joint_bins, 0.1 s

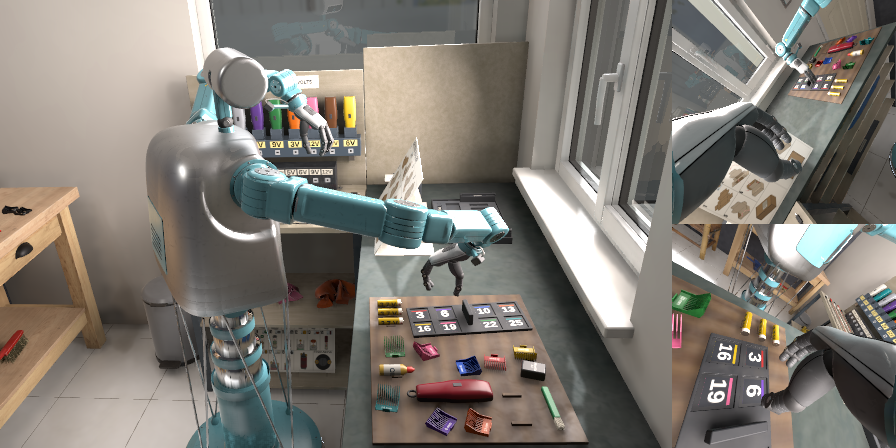R joints 84 46 -97 57 -54 87 63, 480 -333 89, 0 0 -100, -53 85 0, 57, tips 15 11 124, 21 83 125, 4 83 125. L joints 140 63 -112 132 108 -54 13, 371 159 353, 0 0 -100, -58 82 0, 30, tips 15 -25 125, 21 -69 125, 4 -69 125. Torso joints 326. Base. Camera -300 -1299 878, 40 81 -44, 88 -47 -5

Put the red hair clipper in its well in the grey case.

128 127 128 126 128 129 127 153 128 128 128 128 128 128 128 128 128 127 128 128 127 128 128 127 79 128 128 128 128 128 128 128 128 128 128 115 120 123
